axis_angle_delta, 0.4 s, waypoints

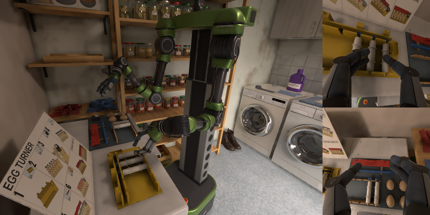R 530 -300 1108, 69 -12 -71, -17 -99 0, 65, tips 0 -42 145, 12 40 147, -12 40 147. L 559 120 949, 62 -37 -69, -29 -93 24, 30, tips 0 24 145, 12 -23 146, -12 -24 147. Base. Camera 879 626 1388, -63 -68 -37, -74 67 2

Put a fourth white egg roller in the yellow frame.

right position: 0.0 -0.1 0.0; rotation: 0.89 0.39 0.23 0.1; gripper: 6.5; thumb: 0.0 -0.1 0.0; index: 0.0 0.0 0.0; middle: 0.0 0.0 0.0
left position: -6.3 -15.5 0.8; rotation: -0.05 0.87 -0.49 1.1; gripper: 3.0; thumb: 0.0 0.0 0.0; index: 0.0 0.0 0.1; middle: 0.0 0.0 0.0
base: 0.0 0.0 0.0
